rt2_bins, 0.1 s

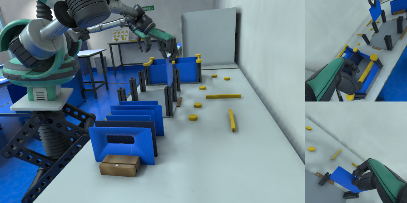R 540 -115 1027, 6 -4 -100, 92 -38 7, 0, tips 15 39 125, 24 53 126, 6 53 126, -10 43 56, -22 42 51. L 501 432 1009, 0 -1 -100, -70 71 0, 26, tips 15 -26 124, 23 -67 126, 6 -67 125, -10 -40 66, -21 -39 59. Base. Camera 344 -993 1184, 11 93 -35, 98 -16 -10

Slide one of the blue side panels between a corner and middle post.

0 128 127 123 128 128 128 255 128 128 128 128 128 128 128 128 128 128 128 128 128 128 128 128 128 128 128 128 128 186 128 128 128 128 128 128 128 128 128 128 128 128 128 128 128 128 128 128
